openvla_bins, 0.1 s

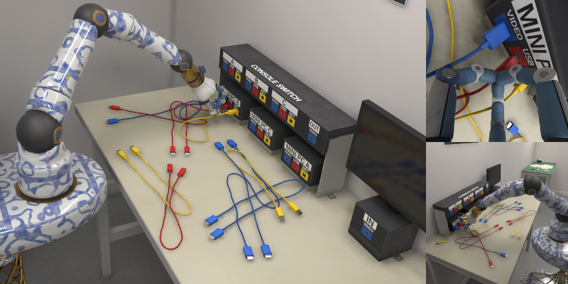R 19 -117 1806, 48 55 69, 78 11 -62, 0, tips 0 -9 133, 6 3 130, -8 6 134. Base. Camera 909, 7 -84 -53

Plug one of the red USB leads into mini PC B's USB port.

129 128 129 128 128 130 0 128 128 128 128 128 128 128 128 128 128 128 128
